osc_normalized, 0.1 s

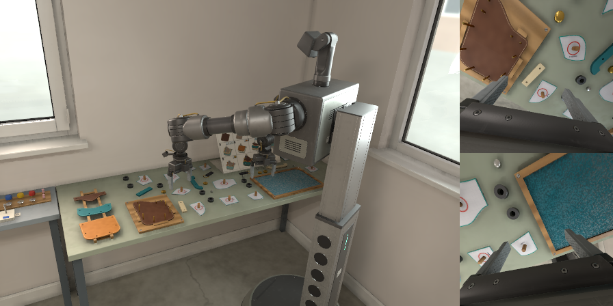R 372 -152 96, 0 0 -100, -57 -82 0, 110. L 578 261 131, 0 0 -100, 0 -100 0, 110. Base. Camera -522 1302 970, 56 -72 -41, -78 -63 5

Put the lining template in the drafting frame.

[0.000, 0.000, 0.000, 0.000, 0.000, 0.000, -1.00, 0.003, 0.000, 0.000, 0.000, 0.000, 0.000, -1.00, 0.061, 0.000, 0.031]
